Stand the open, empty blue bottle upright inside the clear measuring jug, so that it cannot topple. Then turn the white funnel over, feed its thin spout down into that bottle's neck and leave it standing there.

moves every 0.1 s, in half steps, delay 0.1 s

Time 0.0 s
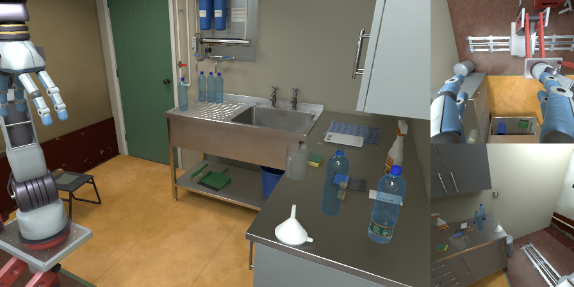C522 R406547409500600500410500544126t518426647i518574647m482574647r482426647e352533470

hold
B500498500
B500492500
B500483500
B500473500
B500465500
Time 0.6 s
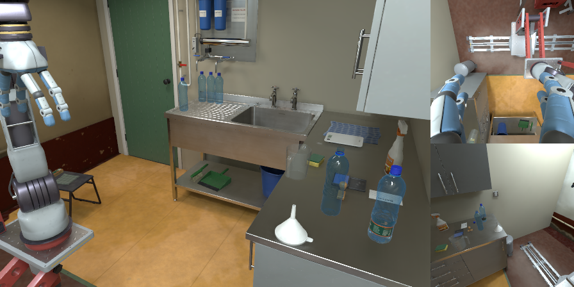C522 R408546408500600500410500544126t518426647i518574647m482574647r482426647e354533469

B499457500
B499450500
B500443500
B500438500
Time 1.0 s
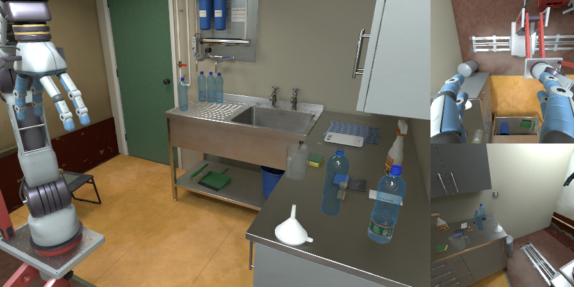C522 R423546400500600500410500544126t518426647i518574647m482574647r482426647e369533461

B499433500
B499430500
B499427500
B499425500
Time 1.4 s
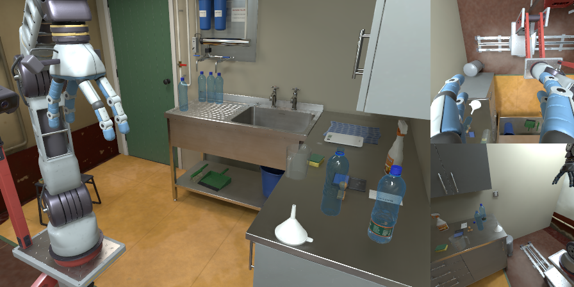C522 R447547388500600500410500544126t518426647i518574647m482574647r482426647e393533449

B500425500
B500425500
B499427500
B499430500
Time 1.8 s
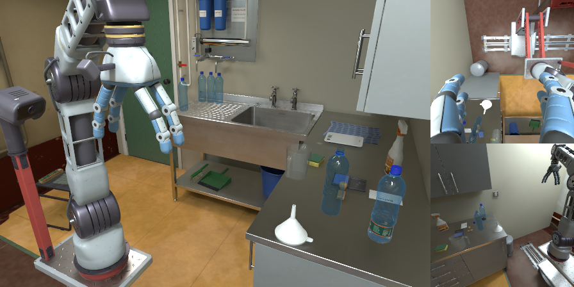C522 R475547374500600500410500544126t518426647i518574647m482574647r482426647e421533436

B499434500
B499439500
B500444500
B500451500
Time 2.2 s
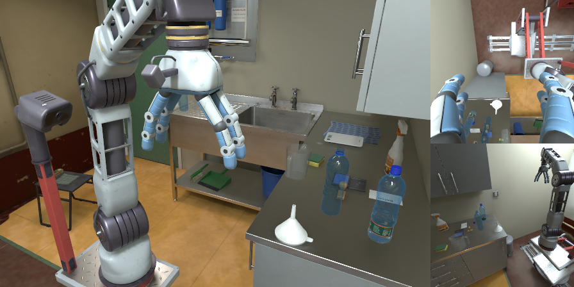C522 R499547361500600500410500544126t518426647i518574647m482574647r482426647e445533423

B499458500
B500466500
B500474500
B500483500
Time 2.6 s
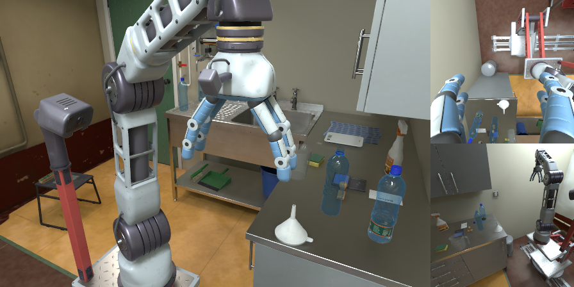C522 R515547353500600500410500544126t518426647i518574647m482574647r482426647e461533415

hold
hold
hold
hold
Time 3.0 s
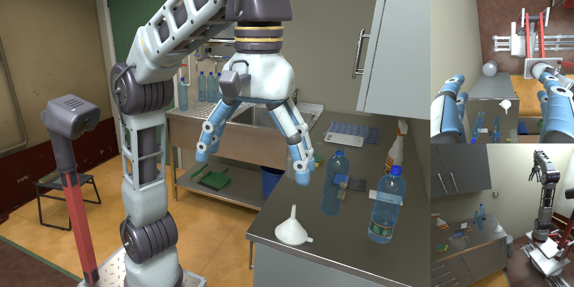C522 R519546351500600500410500544126t518426647i518574647m482574647r482426647e465533413

hold
R511510503500494500500t500503500i500498500m500498500r500502500
R522520507500488500500t500505500i500495500m500495500r500505500
R538530513500480500500
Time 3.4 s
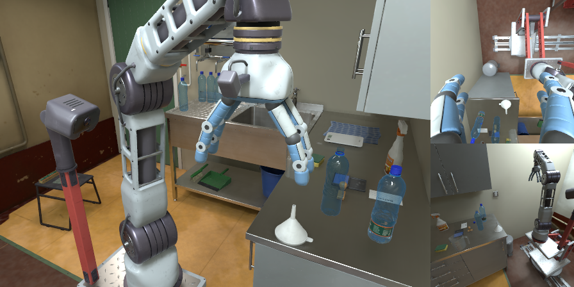C522 R520547352500600500410500543126t518427647i518573647m482573647r482427647e465533413

R551534520498472499500t500504500i500496500m500496500r500504500
R574544537495458495500t500503500i500496500m500496500r500504500
R588550553492446492500t500503500
R599552571491438488500t500502501i500495501m500495501r500505501
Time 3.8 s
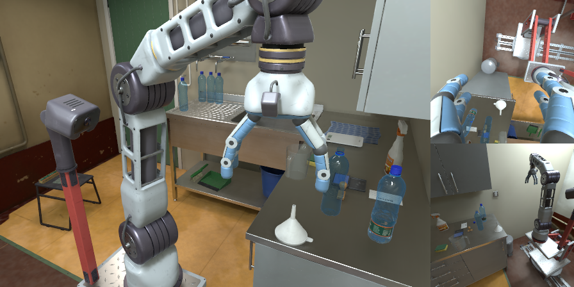C522 R530554356501600499403502524118t518433647i518567647m482567647r482433647e465532414

R600550583488434485500t500513503i500479503m500479503r500521503
R597546595487432483500t500501499i500500499m500500499r500500499
R589544603487432483500t500505500i500492501m500492501r500508501
R580542609487434483500t500494498i500511498m500511498r500489498
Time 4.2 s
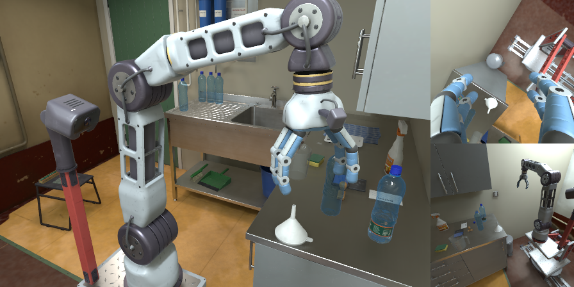C522 R551565373512599493403510479097t518441649i518554649m482554649r482446649e463532419

R574540615487434483500t500496499
R567540621489434482500i500508498m500508498r500492498
R558538626489436480500
R548534630489438480500
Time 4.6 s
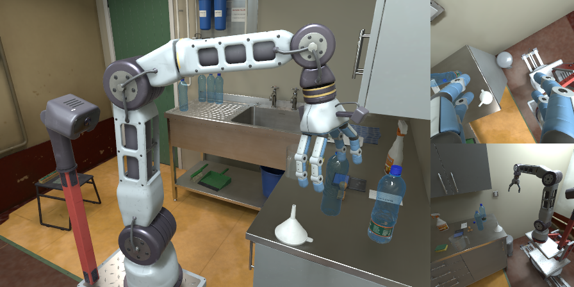C522 R566573396526596493425516436112t518436647i518564647m482564647r482436647e459532422

R541534634489438480500
R532534636489438480500
R521534637491438480500
R513532637491440480500
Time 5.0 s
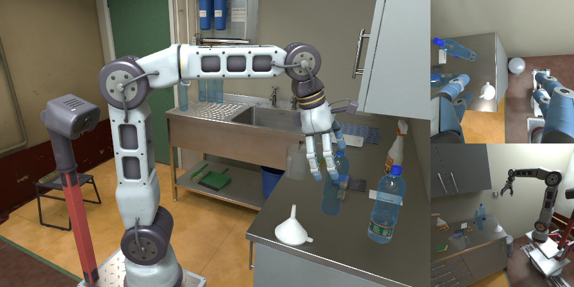C522 R575580423540592500461517409114t518435647i518565647m482565647r482435647e455532422

R507532639490442478500
R499532639491442475500
R495536638493444475500
R490540635495446472500
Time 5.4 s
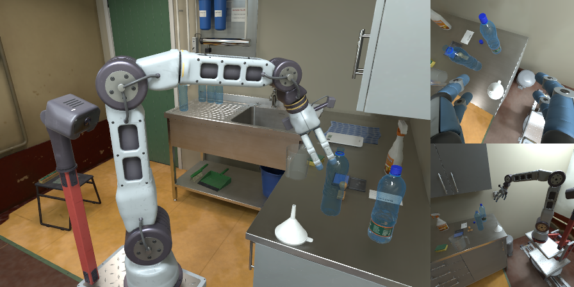C522 R577587452551585512503512401114t518435647i518565647m482565647r482435647e453532421

R489546633496450470500
R494552617500456467500
R504558600505466464500
R522562569511480464500
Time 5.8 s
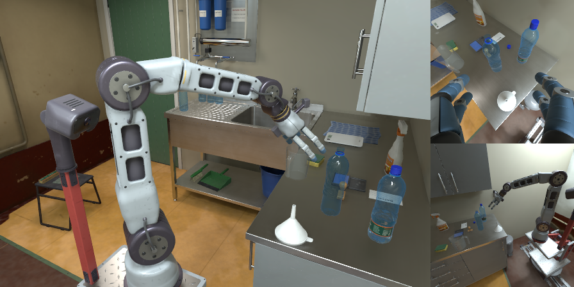C522 R575596479561574528539504408114t518435647i518565647m482565647r482435646e453532420

R536566544516492465500
R546568527518498466500
R546566525520500466500
R545564523520500466500
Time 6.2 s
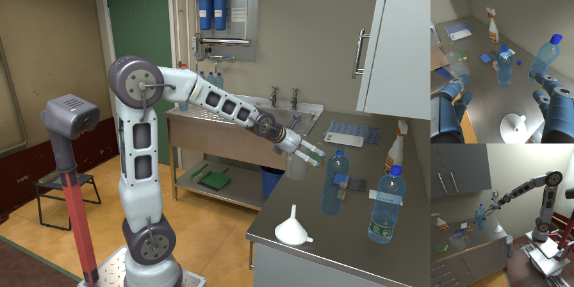C522 R582609490574555540547501412114t518435647i518565646m482565647r482435646e461532424

R545562521518502466500
R546560519516502467500
R548558516516504467500
R543552514515504469500
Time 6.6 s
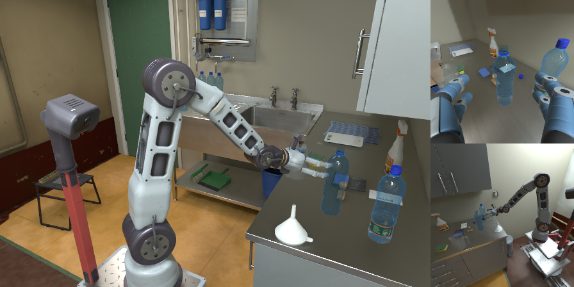C522 R591621495584531545547501411114t518435647i518565646m482565647r482435646e479535434

R534542510511504472500
R520524505508502481500
R509512504504500491500
hold
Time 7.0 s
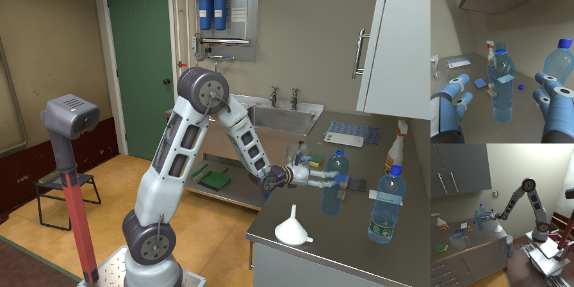C522 R598629497589512544545500410114t518435647i518565647m482565647r482435646e497542444

hold
hold
hold
R507504504t500504500i500498500m500498500r500502500
R515508509t500507500i500495500m500495500r500505500
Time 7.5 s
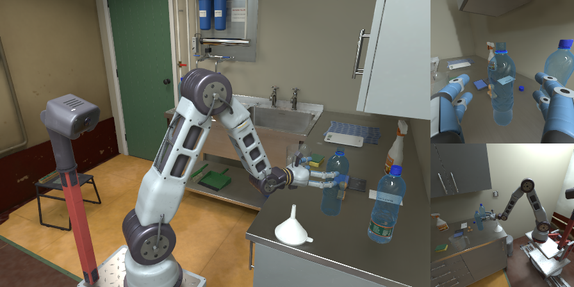C522 R599629497589511545545500411114t518435647i518565647m482565647r482435646e498543445

R529516517i500495500m500495500r500505500
R541520524t500503500i500495500m500495500r500505500
R556524531i500495500m500495500r500505500
R561520534i500495500m500495500r500505500
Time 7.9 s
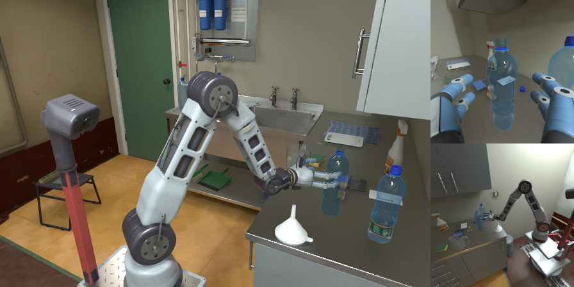C522 R604632500589511545545500411102t518442646i518560646m482560646r482440646e503546447

R555514529t500502500
R543508524t500503500
R526502514t500502501i500495501m500495501r500505501
R514502507t500508501i500485501m500485501r500515501
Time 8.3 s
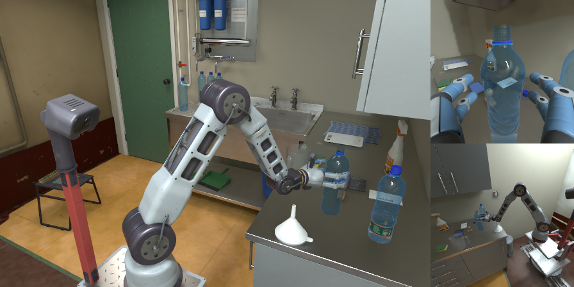C522 R615635506589511545545500411096t518443647i518556646m482556646r482444646e511551452

Rt500501500i500501500m500501500r500499500
Ri500504499m500504499r500496499
Ri500508499m500508499r500492499
hold
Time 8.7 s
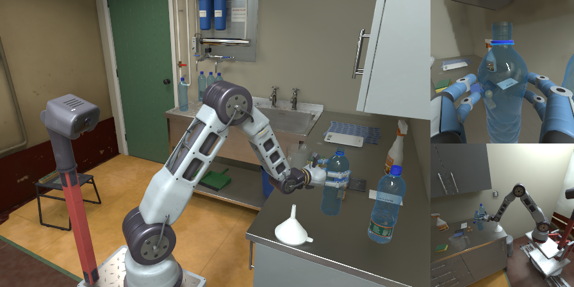C522 R617636507589511545545500411089t518446647i518552647m482552647r482448647e512552452

Rt500503500i500498500m500498500r500502500
Rt500506500i500495500m500495500r500505500
Rt500507500
Rt500504500i500495500m500495500r500505500
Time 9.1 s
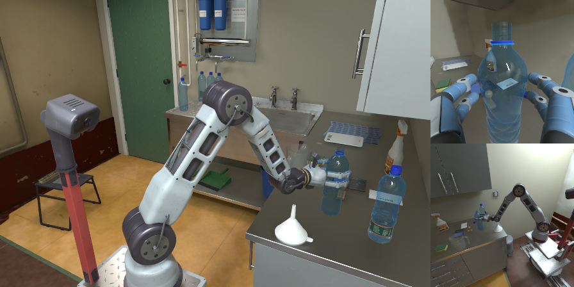C522 R617636507589511545545500411086t518449647i518552646m482552646r482448646e512552452

Rt500501500i500495500m500495500r500505500
Ri500495500m500495500r500505500
Rt500501500i500495500m500495500r500505500
Rt500503500i500495500m500495500r500505500
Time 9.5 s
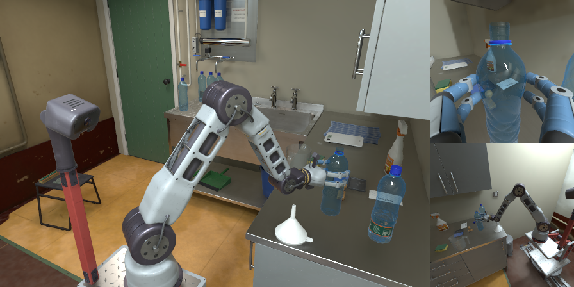C522 R617636507589511545545500411079t518452647i518546646m482546646r482454646e512552452

Rt500504500i500495500m500495500r500505500
Rt500499500i500499500m500495500r500500501
Rt500501500i500497500m500497500r500503500
Rt500505500i500491500m500492500r500509500
Rt500511499i500485499m500487499r500516498
Rt500512499i500483498m500485498r500518498
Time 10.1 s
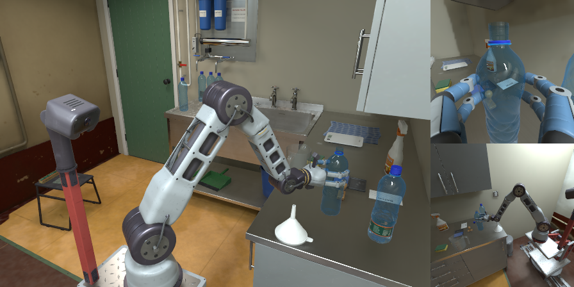C522 R617636507589511545545500411074t518454647i518543647m482541647r482457647e512552452

Rm500485498
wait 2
R500488500
R500472500
R500446500
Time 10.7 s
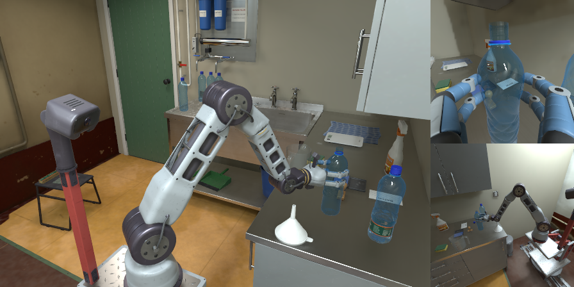C522 R617635507589511545545500411069t518456646i518541646m482539646r482459646e511552452

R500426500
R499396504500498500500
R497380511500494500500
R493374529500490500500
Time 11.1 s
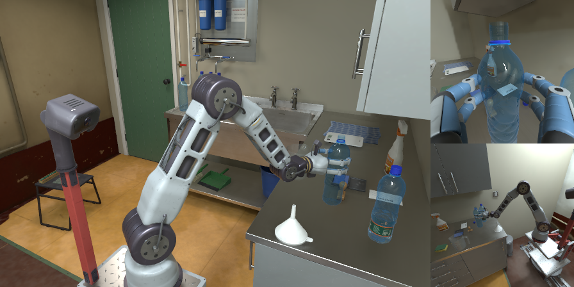C522 R617621507589511545545500411069t518456646i518541646m482539646r482459646e503546447

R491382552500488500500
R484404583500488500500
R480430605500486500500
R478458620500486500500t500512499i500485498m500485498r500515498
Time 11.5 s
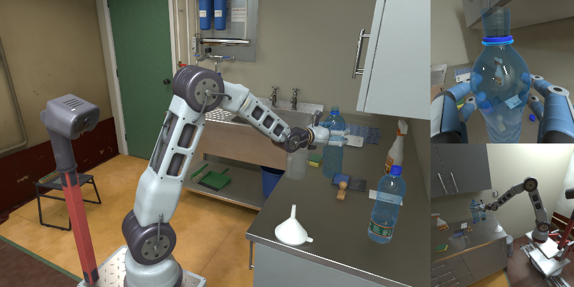C522 R615597518585511551552500414056t518462646i518533645m482532646r482467646e492540444

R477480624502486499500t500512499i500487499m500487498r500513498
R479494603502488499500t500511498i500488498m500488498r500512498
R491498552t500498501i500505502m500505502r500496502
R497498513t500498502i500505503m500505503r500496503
